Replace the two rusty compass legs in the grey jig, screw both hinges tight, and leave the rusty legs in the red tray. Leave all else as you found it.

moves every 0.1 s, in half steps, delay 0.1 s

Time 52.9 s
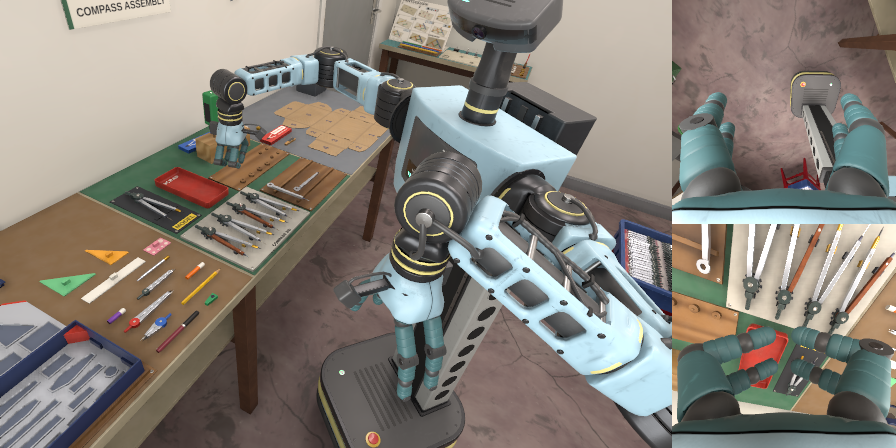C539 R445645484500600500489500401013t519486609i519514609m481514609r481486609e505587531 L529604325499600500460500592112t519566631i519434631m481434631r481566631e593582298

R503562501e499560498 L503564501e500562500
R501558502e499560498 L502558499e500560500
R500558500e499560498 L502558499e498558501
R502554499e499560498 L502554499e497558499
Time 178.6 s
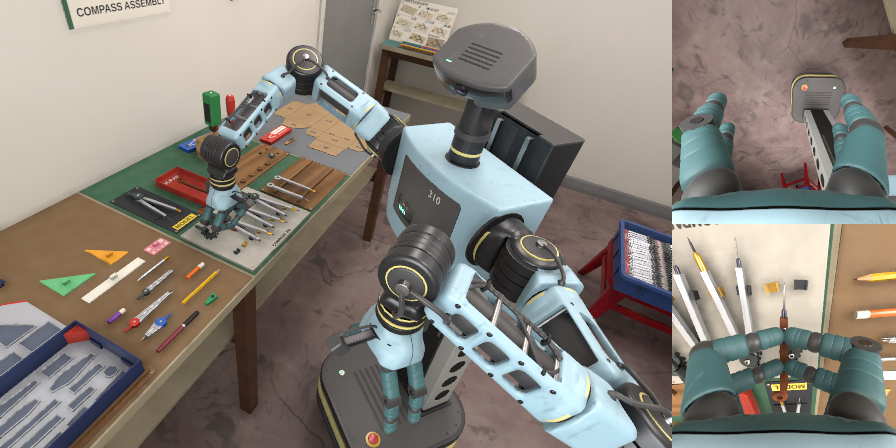C539 R443665455500600500449500414000t519493608i519507607m481508608r481492608e490580508 L529622325499600500460500592112t519566631i519434631m481434631r481566631e593601298

R414466632500494500500
R411478636500494500500
R411488636503494501500
R411498636503494501500
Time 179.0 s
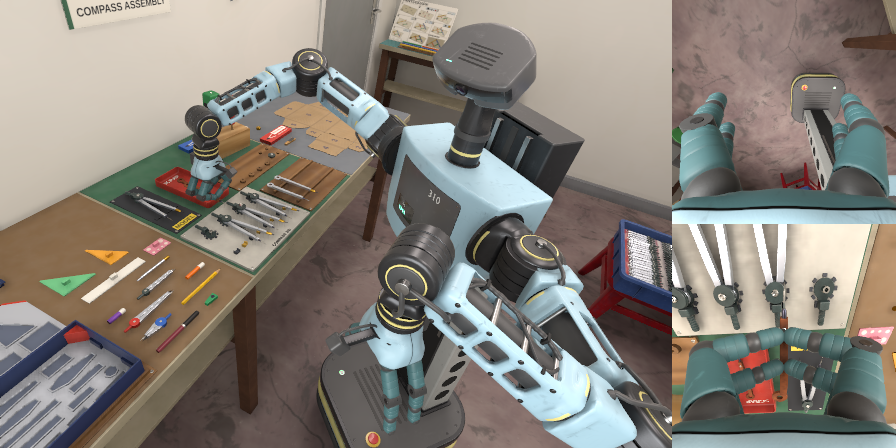C539 R428660477501600499453499412000t519493608i519507608m481508608r481492608e492584514 L529622325499600500460500592112t519566631i519434631m481434631r481566631e593601298

R414504632504492502500
R422516619
R431528604502494503500e463534457
R450544577501496502500e463532450
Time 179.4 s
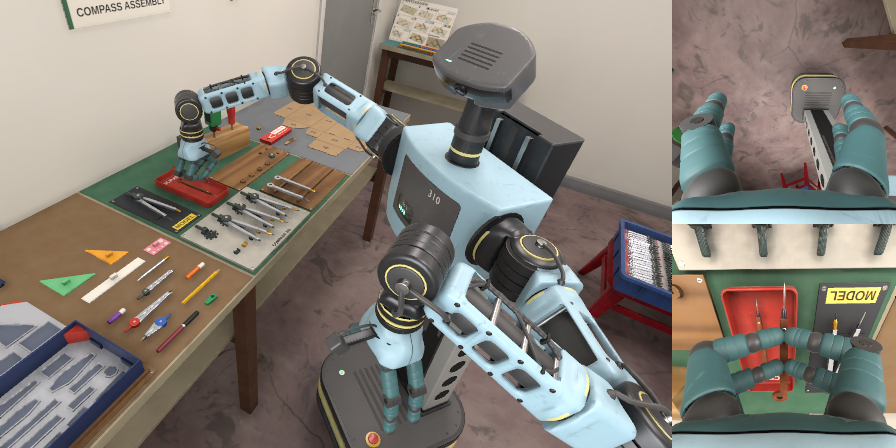C539 R415663497501600499456500410000t519493608i519507608m481508608r481492608e488589510 L529622325499600500460500592112t519566631i519434631m481434631r481566631e593601298

R465552553501496502500e462520437
R481544529e470506438
R488528515e477498446
R494512506503500505500
